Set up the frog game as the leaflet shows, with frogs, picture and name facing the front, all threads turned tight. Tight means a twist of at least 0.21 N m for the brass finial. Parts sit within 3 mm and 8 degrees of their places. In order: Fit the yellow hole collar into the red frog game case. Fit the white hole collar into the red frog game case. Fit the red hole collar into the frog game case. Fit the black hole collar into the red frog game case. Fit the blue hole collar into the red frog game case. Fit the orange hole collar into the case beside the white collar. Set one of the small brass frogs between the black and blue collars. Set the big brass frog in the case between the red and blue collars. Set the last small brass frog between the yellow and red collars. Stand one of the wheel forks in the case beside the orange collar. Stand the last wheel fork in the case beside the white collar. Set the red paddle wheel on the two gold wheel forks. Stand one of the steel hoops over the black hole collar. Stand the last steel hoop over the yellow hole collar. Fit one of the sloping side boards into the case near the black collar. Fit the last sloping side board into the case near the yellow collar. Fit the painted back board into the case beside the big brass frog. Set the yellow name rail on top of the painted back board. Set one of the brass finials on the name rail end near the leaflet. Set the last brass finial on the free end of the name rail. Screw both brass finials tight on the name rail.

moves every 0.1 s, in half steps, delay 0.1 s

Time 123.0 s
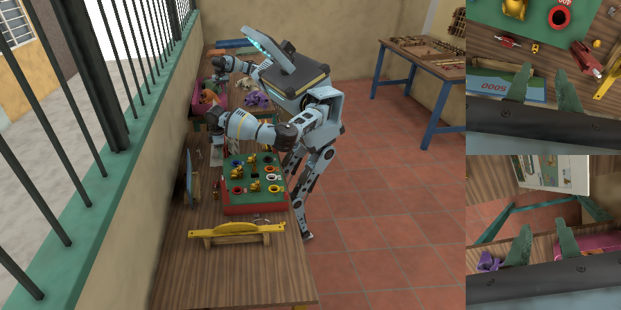C536 R462697701501600500400501495034e513674750 L463697519500600500511500401034e533659496

L453582510499498502500
L480600504
L496608499
L500608500
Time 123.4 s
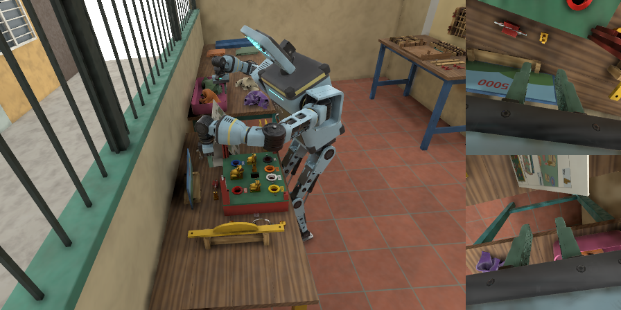C536 R462697701501600500400501495034e513674750 L454716521500600500512500401034e529668500

L502608501
L502606501
L501600498
L501592498
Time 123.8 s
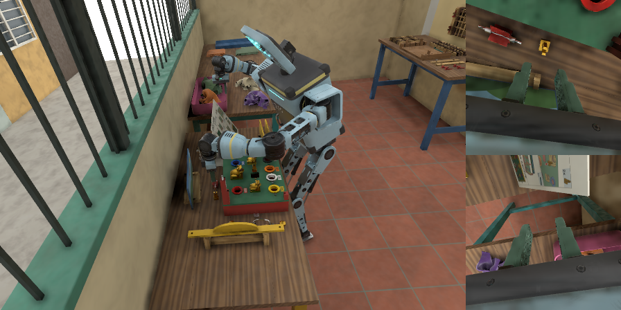C536 R462697701501600500400501495034e513674750 L454739521500600500512500401034e529679501

L500572500
L499550502
L500524500
hold
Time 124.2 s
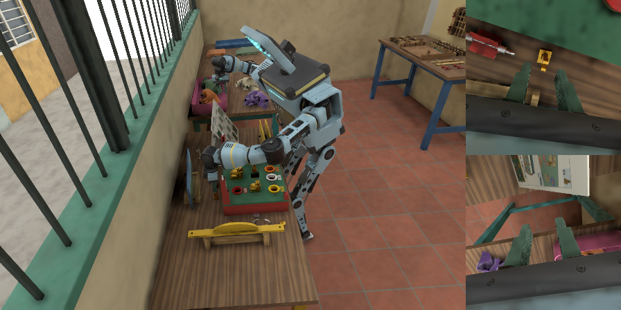C536 R462697701501600500400501495034e513674750 L454752521500600500512501401034e529684503

L501500498
hold
hold
hold
Le496486499
